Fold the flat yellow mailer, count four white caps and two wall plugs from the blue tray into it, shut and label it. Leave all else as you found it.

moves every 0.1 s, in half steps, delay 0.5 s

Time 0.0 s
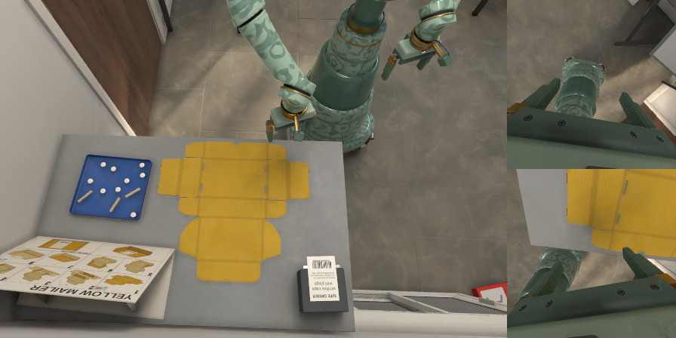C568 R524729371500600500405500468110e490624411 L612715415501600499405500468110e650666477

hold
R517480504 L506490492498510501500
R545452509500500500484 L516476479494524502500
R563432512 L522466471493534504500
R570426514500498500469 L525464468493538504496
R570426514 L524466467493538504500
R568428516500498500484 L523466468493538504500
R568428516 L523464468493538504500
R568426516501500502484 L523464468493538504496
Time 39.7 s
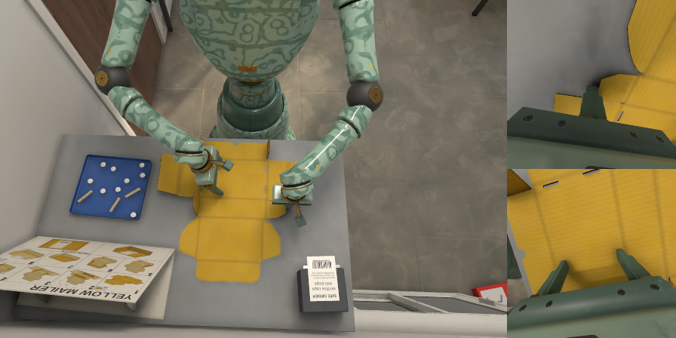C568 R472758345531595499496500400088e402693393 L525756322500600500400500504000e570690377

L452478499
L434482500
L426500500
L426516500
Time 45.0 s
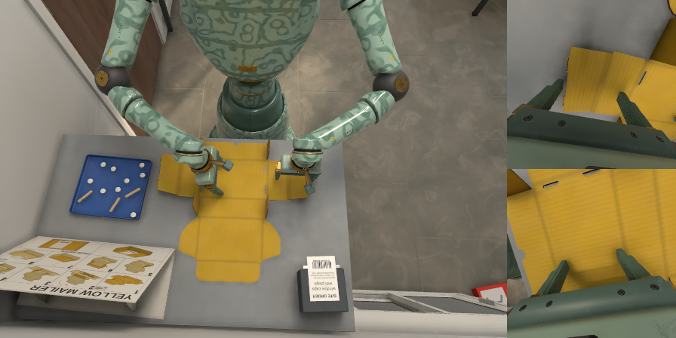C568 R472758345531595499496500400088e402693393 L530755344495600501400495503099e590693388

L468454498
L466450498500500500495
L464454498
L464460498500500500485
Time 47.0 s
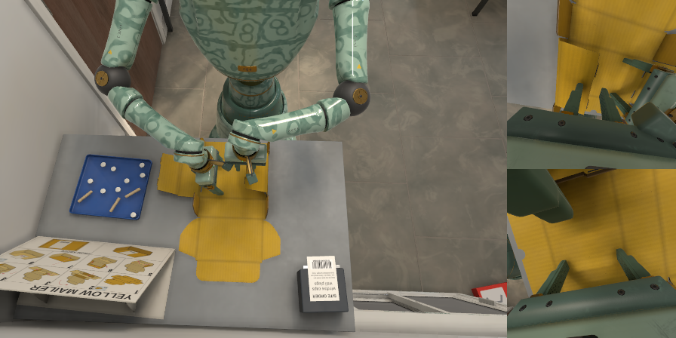C568 R472758345531595499496500400088e403693393 L492737345496600500400496504031e561686373

L566444496502502500500e560470500
L537470508500516500500
L505494520500530498505
L492508527498538496500
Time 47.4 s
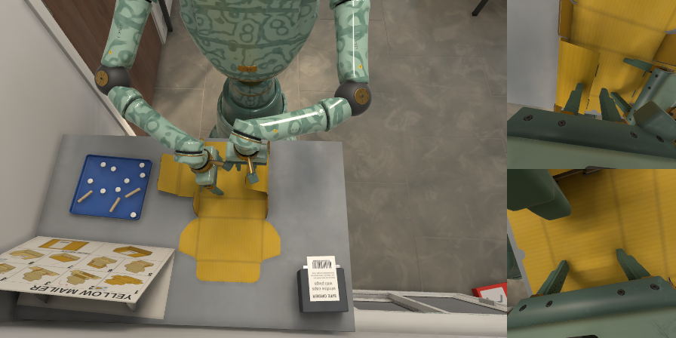C568 R472758345531595499496500400088e403693393 L493736345496600500400496504031e563685373

L488508529498538496504
L490510529498538498500
L488510529498538498504
L488510529498538498500
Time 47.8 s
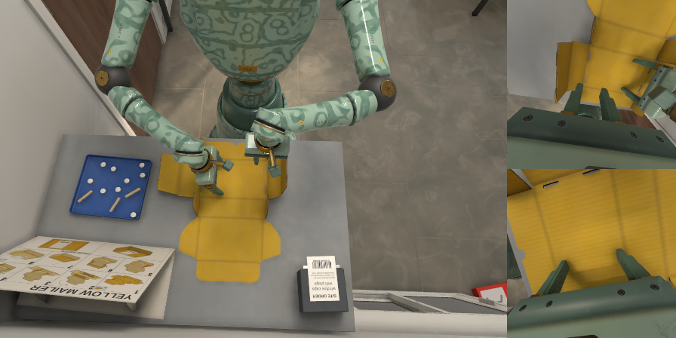C568 R472758345531595499496500400088e403693393 L506724345495600500400495508031e575679373

L488508527498540498504e488516505
L488508527498540498500e488518505
L488510527498538496504e488516505
L489512525498538496500
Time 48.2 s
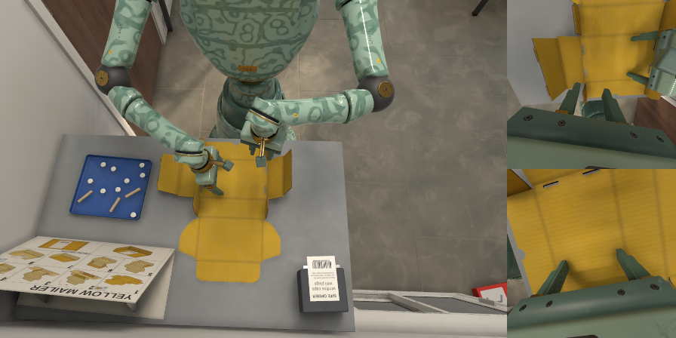C568 R472758345531595499496500400088e403693393 L504725352497600499406498535040e574681373

L487514523498538498504
L487518521498538498500
L489520519498538498504
L487524517498538498500
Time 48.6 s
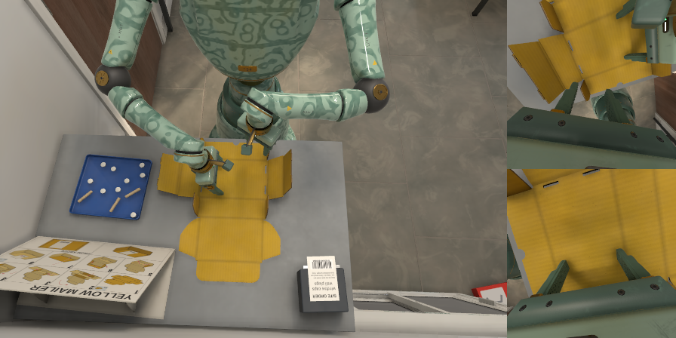C568 R472758345531595499496500400088e403693393 L501727358498600497420500561048e572684374

L485526515500538498504
L485530513500538498500e483534519
L487534509500538498504
L487538509498538498500
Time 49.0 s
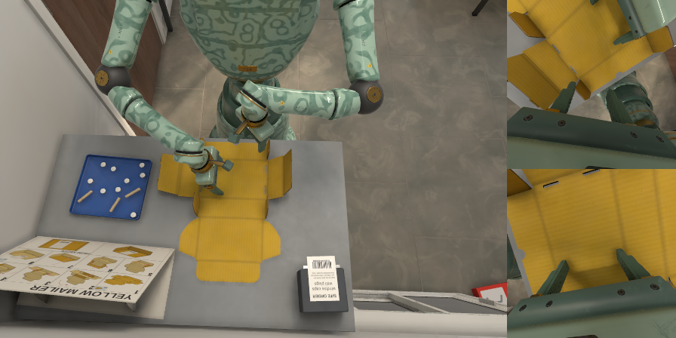C568 R472758345531595499496500400088e403693393 L498730364499600495440504580056e569687375

L486538507498538498504
L486538507500538498500
L486534505500536500503
L492522502498522500500
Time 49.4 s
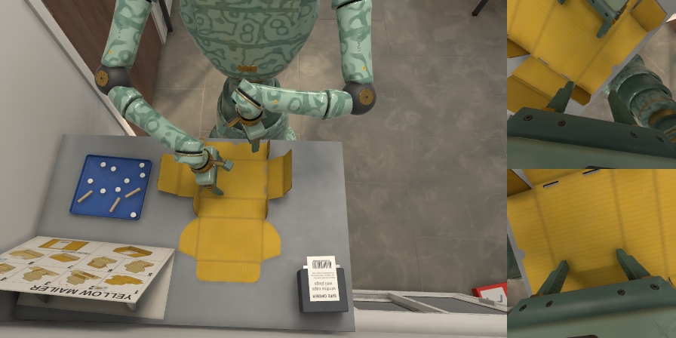C568 R472758345531595499496500400088e403693393 L495735367500600494466505594065e566693378

L498508500498508500500
hold
hold
hold
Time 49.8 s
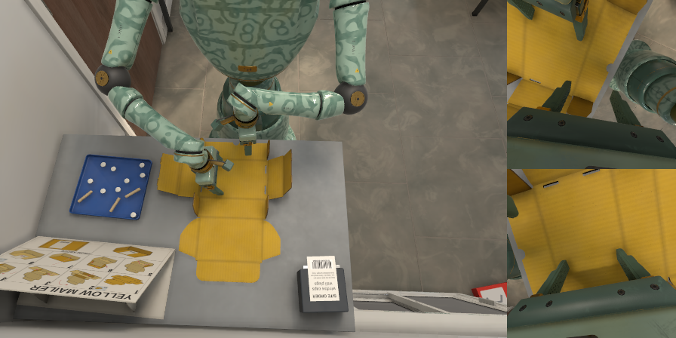C568 R472758345531595499496500400088e402693393 L493743370500600494493506600073e563699382

hold
hold
hold
hold
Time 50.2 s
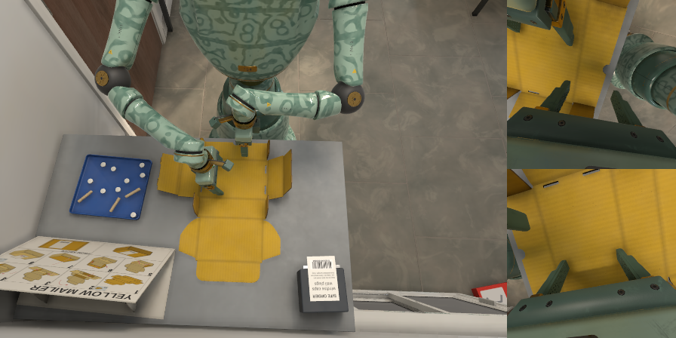C568 R472758345531595499496500400088e402693393 L491746370500600493504507600076e563701384

L500502494
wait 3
R500530506 L500528492
R500530508 L499554488
L498556492
L498542496
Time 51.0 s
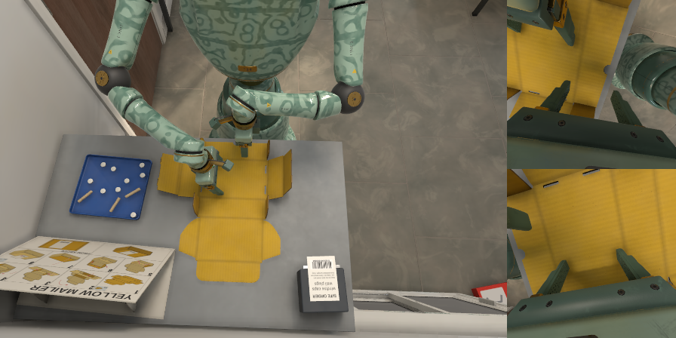C568 R472758345531595499496500400088e402693393 L491746370500600493504507600076e563701384

L500524494
L499510490
L499502486
L499502482
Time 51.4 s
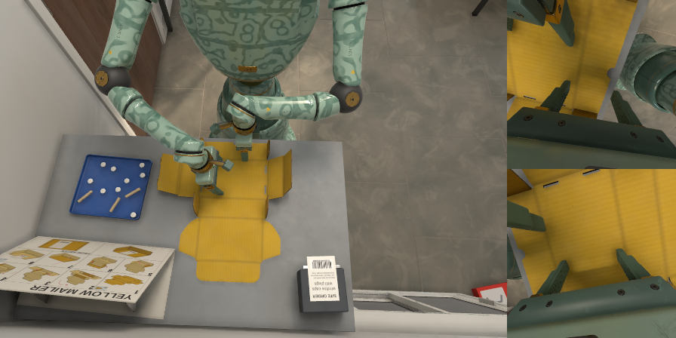C568 R472758345531595499496500400088e402693393 L491751369500600493503507600076e562703386

L499502486500500500500
hold
hold
L499494488
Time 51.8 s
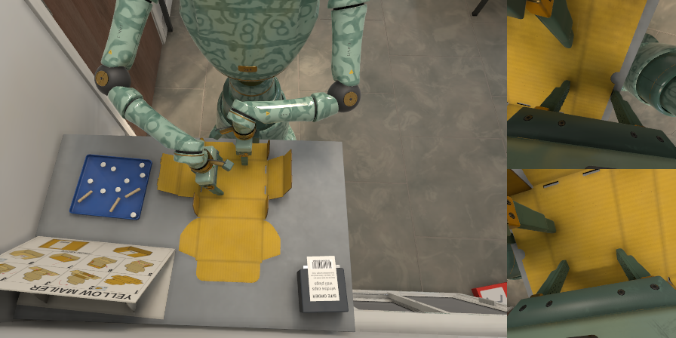C568 R472758345531595499496500400088e402693393 L491757367500600493504507600076e562705388

L499488488e500500500
L499482486
L499478484
L499474480
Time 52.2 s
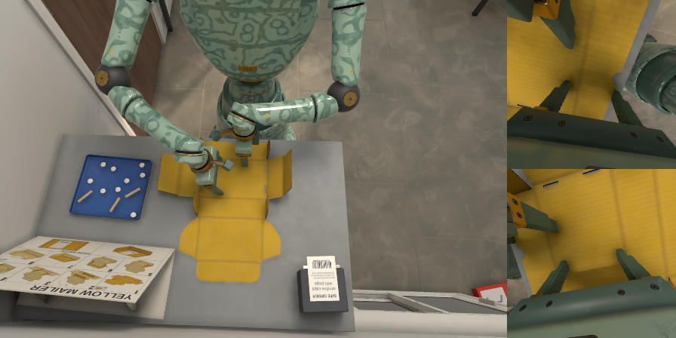C568 R472758345531595499496500400088e402693393 L491757367500600495504505600077e561705388

L499470476
L498470472
L498474474
L500496498
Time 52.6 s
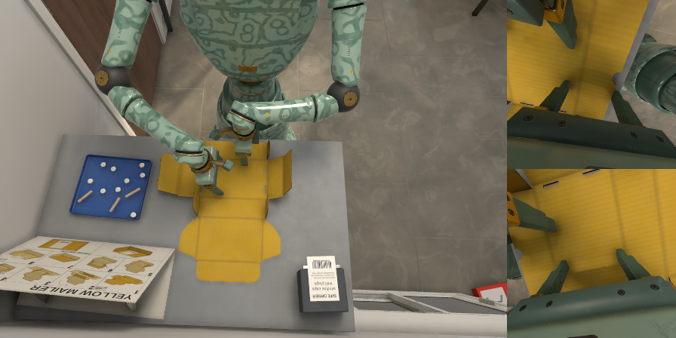C568 R472758345531595499496500400088e402693393 L491755367500600495504505600077e561705387

L501520522
L501540524
L501542510
L500528492
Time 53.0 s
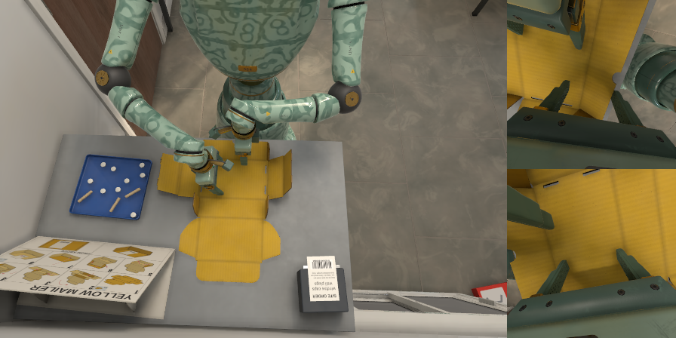C568 R472758345531595499496500400088e402693393 L491749365500600495504505600077e561702385

L499508482
L499490484
L499478484
L501472480
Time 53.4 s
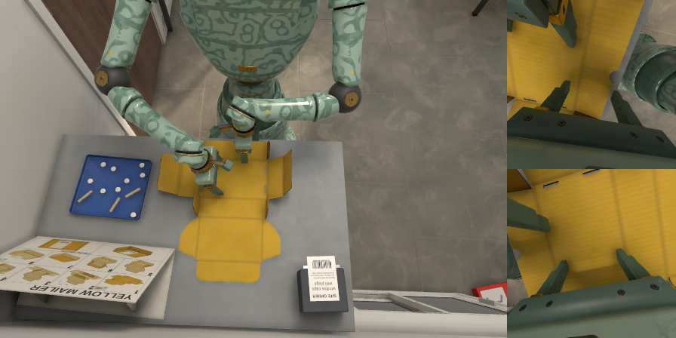C568 R472758345531595499496500400088e402693393 L491754368500600494504506600076e562704386

L501468476
L500468470
L500472466
L500476462e493490490
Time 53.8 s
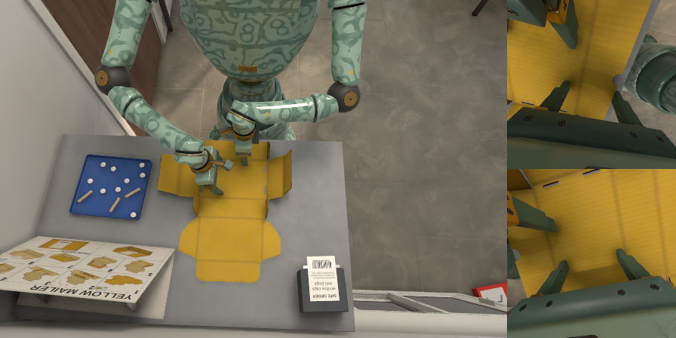C568 R472758345531595499496500400088e402693393 L491755366500600494504506600077e561704387

L500484462
L500494460
L500502464498500502500
L501510488503500514500
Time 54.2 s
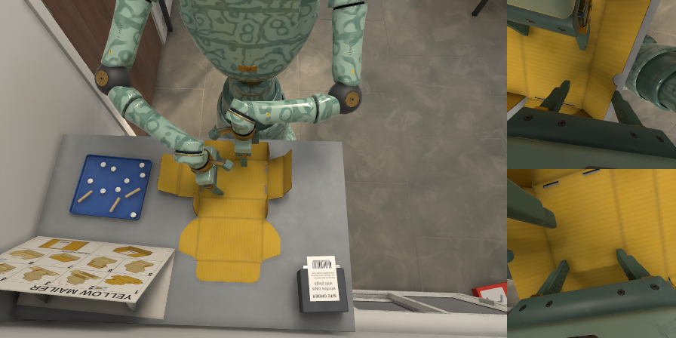C568 R473758345531595499496500400088e402693393 L491748363500600494504506600077e561701384

L501518514506500526469
L502522530508500532500
L504522528508500532460
L503516514505500522500
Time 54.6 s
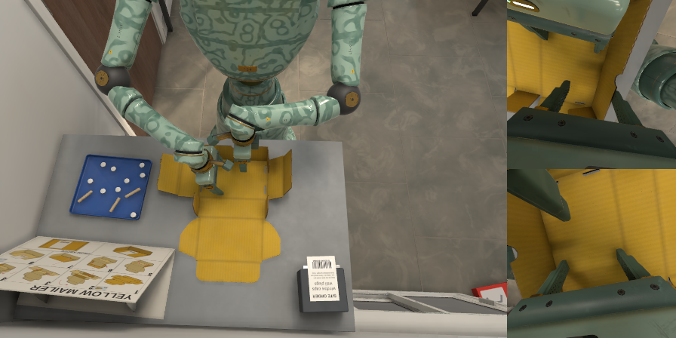C568 R473758345531595499496500400088e402693393 L491745357500600495504505600076e559699382

L502510500503500512500
hold
L502502494
hold
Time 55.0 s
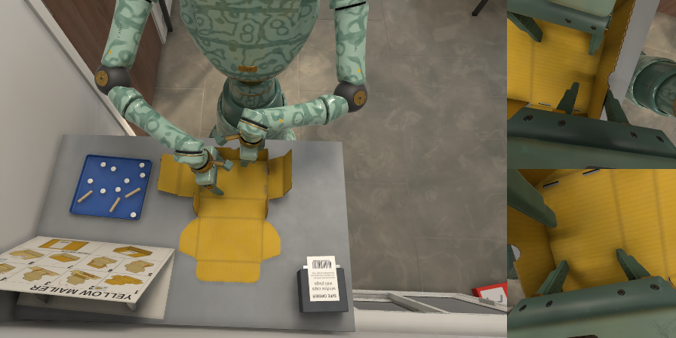C568 R473758345531595499496500400088e402693393 L491748359485599499504502600046e566703386

L502500494500500500481
hold
hold
hold
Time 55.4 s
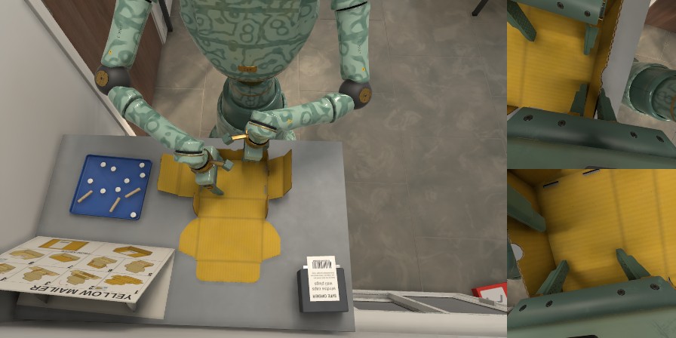C568 R473758345531595499496500400088e402693393 L491750361474597502504499600019e570706391

L502504496
L502510494
L502512494
L502514494
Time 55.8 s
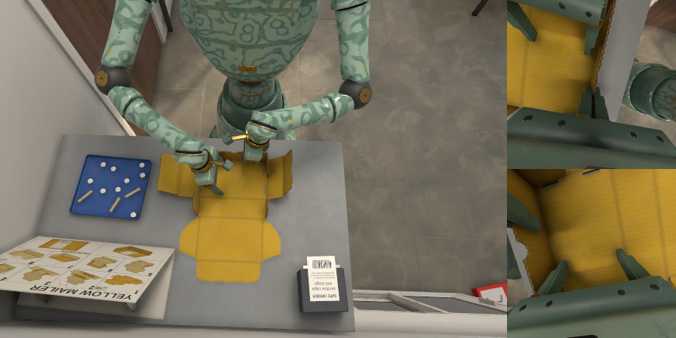C568 R473758345531595499496500400088e402693393 L491750361474597501504500600002e570706391

hold
hold
hold
R498498492500498504500 L502516494
R490470473501498510500 L502520494
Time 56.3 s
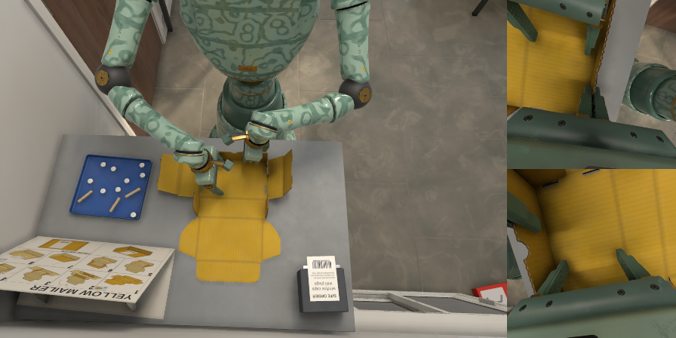C568 R473758345531595499496500400088e403693393 L491750361474597502504499600002e570706391

R482464435499500518500
R475480413500500526494 L502520496
R466494406500500530500
R455500417500500530490
R437504450500500526500
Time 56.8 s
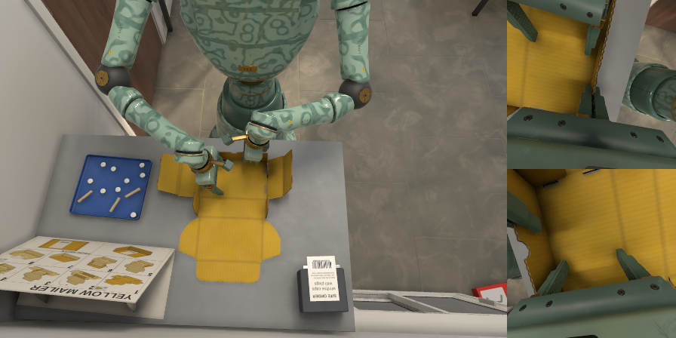C568 R472757345530595500496501400088e403693392 L491750361474597502504499600002e570706390

R427508484499500518500
R446508509501502510500
R479504521
R497496518500500502500
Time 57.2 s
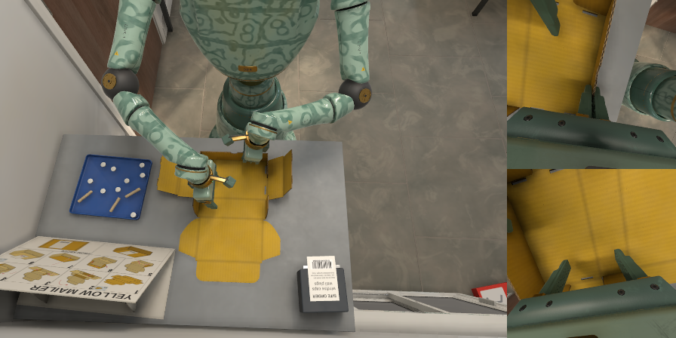C568 R468753332517599500496500400082e413685383 L491750360474597502504499600002e570706390

R501490514
R501484514
R503482518
R501480522506500500500
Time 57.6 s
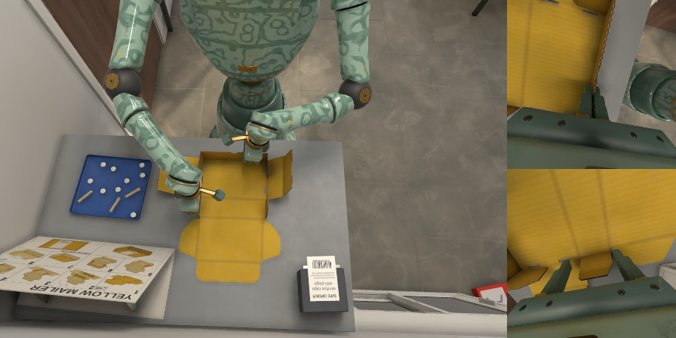C568 R455754325501600500496500400078e414683382 L491750360474597502504499600002e570706391

R502480526510500499500
R504482532512500499500
R504484536514500499500
R502486540514500499500
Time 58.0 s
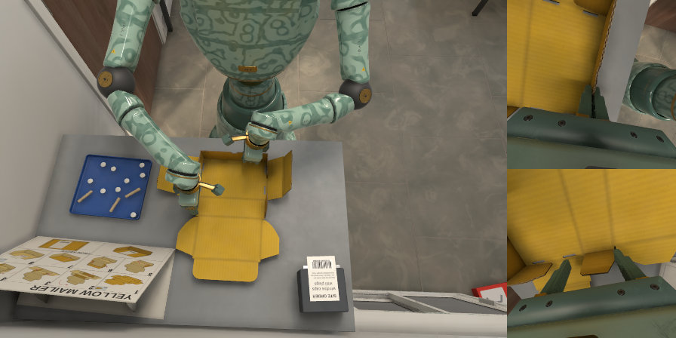C568 R454751327500600498496498400079e410682383 L491750361474596502505499600002e570706390

R503490544
R501498548508500500500
R501504548
R501510542
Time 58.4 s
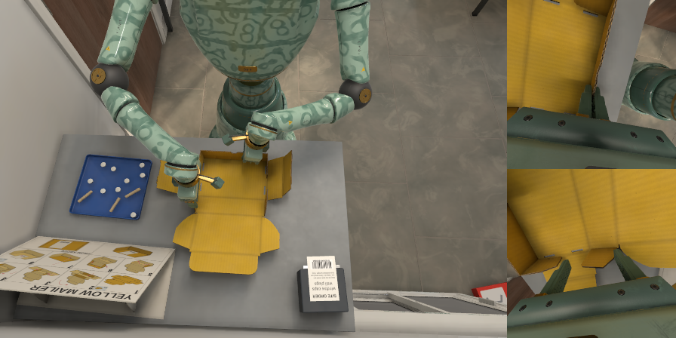C568 R455745331500600501496501400079e406680383 L491750361474596502505499600002e570706390

R502514536
R502516528504500500500
R501516522502500500500
hold
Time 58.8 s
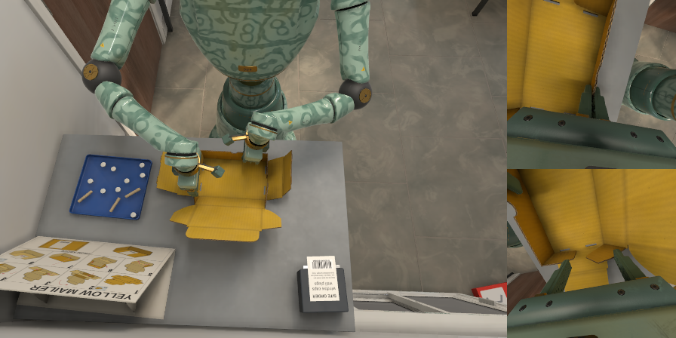C568 R455741340500600505496505400079e402678384 L491750361474596502505499600002e570706390

R500510504
hold
hold
hold
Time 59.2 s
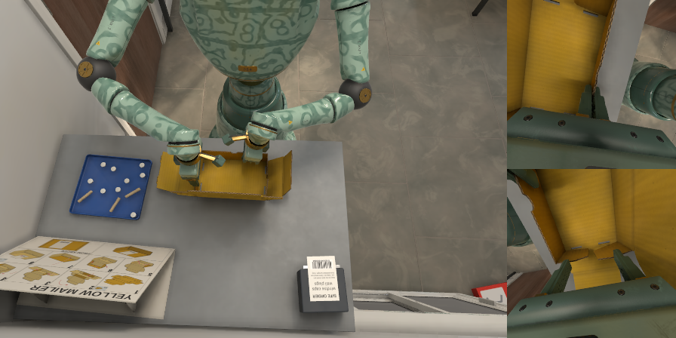C568 R455742347500600505496505400078e398679387 L491750361474596502505499600002e570706390

R500508506500500498500
R501510510496502498500
R500514508494502500500
R500516502496502500500 L502520494498496498519
R500514500
